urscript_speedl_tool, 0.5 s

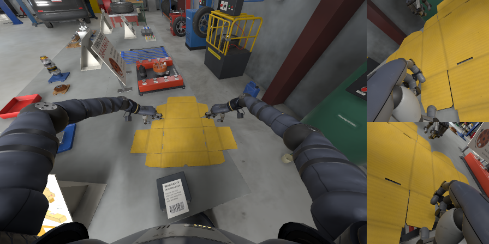R 189 585 523, -15 99 3, -96 -15 23, 28, tips 16 17 107, 16 77 107, 6 43 74, -10 40 66, -22 39 60. L -184 587 511, 15 99 4, -94 16 -29, 29, tips 16 -16 107, 16 -77 107, 6 -43 74, -10 -40 66, -21 -39 59. Base. Head 0 49. Camera 1413, 0 75 66, 100 0 0

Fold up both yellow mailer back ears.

speedl(in_tool([-0.002, 0.000, 0.051, 0.00, 0.00, -0.01]), a=5) # right
rq_move(178) # right
set_thumb([0.000, 0.000, 0.000]) # right
set_index([0.000, 0.000, 0.000]) # right
set_middle([0.000, 0.000, 0.000]) # right
set_ring([0.000, 0.000, 0.000]) # right
set_little([0.000, 0.000, 0.000]) # right
speedl(in_tool([0.001, 0.014, 0.050, 0.00, 0.00, -0.02]), a=5) # left
rq_move(178) # left
set_thumb([0.000, 0.000, 0.000]) # left
set_index([0.000, 0.000, 0.000]) # left
set_middle([0.000, 0.000, 0.000]) # left
set_ring([0.000, 0.000, 0.000]) # left
set_little([0.000, 0.000, 0.000]) # left
set_base([0.000, 0.000, 0.000])
set_head([0.00, 0.00])
